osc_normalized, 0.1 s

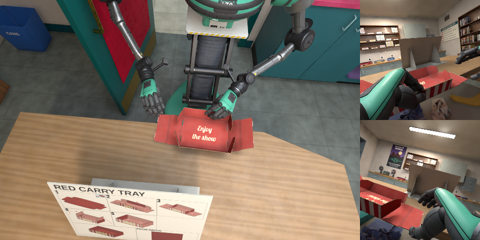R 410 -218 50, 60 46 -65, 74 -3 67, 62, tips 15 8 125, 21 85 126, 4 85 125, -12 86 122, -28 88 109. L 401 -11 36, 33 -63 -70, -84 14 -52, 0, tips 16 -40 124, 21 -52 126, 3 -50 124, -13 -47 122, -27 -49 110. Base. Camera 777 -133 765, -41 0 -91, -8 100 4

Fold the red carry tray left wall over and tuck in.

[0.048, 0.004, -0.043, 0.000, 0.000, 0.000, -0.29, 0.000, 0.000, 0.000, 0.000, 0.000, 0.000, 0.000, 0.000, 0.000, 0.000, 0.000, 0.000, 0.000, 0.000, 0.000, 0.000, 0.000, 0.000, 0.000, 0.000, 0.000, 1.00, 0.000, 0.000, 0.000, 0.000, 0.000, 0.000, 0.000, 0.000, 0.000, 0.000, 0.000, 0.000, 0.000, 0.000, 0.000, 0.000, 0.000, 0.000]
